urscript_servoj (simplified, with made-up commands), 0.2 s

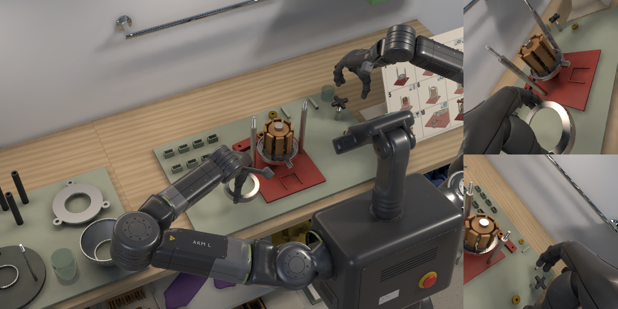R joints 117 55 -74 112 89 -85 39, 480 -191 266, 0 0 -100, 94 35 0, 62, tips 15 4 124, 23 82 125, 6 81 125, -10 40 66, -21 39 59. L joints 129 63 -116 132 80 -49 35, 418 163 107, 1 -1 -100, -77 64 -2, 88, tips 14 5 125, 24 -97 125, 6 -97 125, -10 -43 56, -22 -42 51. Torso joints 190. Base. Camera -571 635 1434, 61 -28 -74, -42 -91 -1
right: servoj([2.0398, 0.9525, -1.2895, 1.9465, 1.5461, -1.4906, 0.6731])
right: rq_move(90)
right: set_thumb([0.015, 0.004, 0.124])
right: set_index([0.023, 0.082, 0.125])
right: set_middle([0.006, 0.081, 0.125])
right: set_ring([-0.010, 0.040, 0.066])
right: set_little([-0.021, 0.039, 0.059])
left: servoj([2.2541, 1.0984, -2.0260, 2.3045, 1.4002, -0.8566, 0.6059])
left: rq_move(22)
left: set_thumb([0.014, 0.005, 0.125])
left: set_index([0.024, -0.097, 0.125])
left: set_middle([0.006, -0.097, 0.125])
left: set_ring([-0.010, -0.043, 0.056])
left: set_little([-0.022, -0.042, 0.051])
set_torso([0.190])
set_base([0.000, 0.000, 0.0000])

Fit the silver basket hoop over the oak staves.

right: servoj([2.0415, 0.9523, -1.2887, 1.9451, 1.5475, -1.4917, 0.6722])
right: rq_move(129)
right: set_thumb([0.015, 0.016, 0.124])
right: set_index([0.023, 0.077, 0.125])
right: set_middle([0.006, 0.076, 0.125])
right: set_ring([-0.010, 0.040, 0.065])
left: servoj([2.3490, 0.9712, -1.9462, 2.2624, 1.5413, -0.9216, 0.6656])
left: rq_move(61)
left: set_thumb([0.016, -0.044, 0.123])
left: set_index([0.021, -0.071, 0.126])
left: set_middle([0.006, -0.073, 0.123])
left: set_ring([-0.011, -0.043, 0.056])
left: set_little([-0.021, -0.041, 0.051])
set_base([0.000, 0.000, -0.0001])
